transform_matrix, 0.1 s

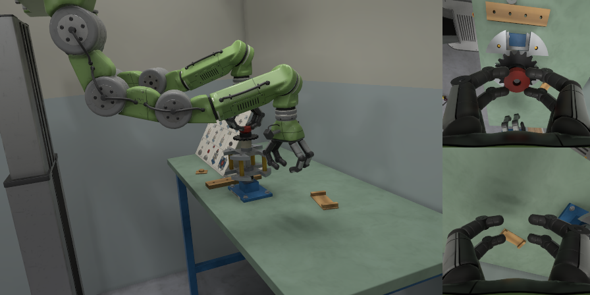R 585 -323 152, 1 1 -100, -41 91 0, 36, tips 18 -26 130, 18 26 130, -18 27 131, -18 -26 131. L 561 -76 231, 0 1 -100, 100 7 0, 23, tips 18 21 131, 18 -18 131, -18 -19 130, -18 21 131. Base. Camera 97 -1195 485, 31 92 -25, 94 -34 -8
right matrix: -0.910 -0.414 0.007 0.585 -0.414 0.910 0.007 -0.323 -0.009 0.004 -1.000 0.152; gripper: 0.036; thumb: 0.018 -0.026 0.130; index: 0.018 0.026 0.130; middle: -0.018 0.027 0.131; ring: -0.018 -0.026 0.131
left matrix: -0.073 0.997 0.001 0.561 0.997 0.073 0.009 -0.076 0.009 0.002 -1.000 0.231; gripper: 0.023; thumb: 0.018 0.021 0.131; index: 0.018 -0.018 0.131; middle: -0.018 -0.019 0.130; ring: -0.018 0.021 0.131
base: 0.000 0.000 0.000

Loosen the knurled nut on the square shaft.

right matrix: -0.910 -0.414 0.006 0.584 -0.414 0.910 0.007 -0.323 -0.008 0.004 -1.000 0.152; thumb: 0.018 -0.026 0.131
left matrix: -0.554 0.832 -0.004 0.561 0.832 0.554 0.010 -0.076 0.011 0.002 -1.000 0.231; gripper: 0.008; thumb: 0.018 0.016 0.128; index: 0.018 -0.009 0.126; middle: -0.018 -0.010 0.126; ring: -0.018 0.010 0.125
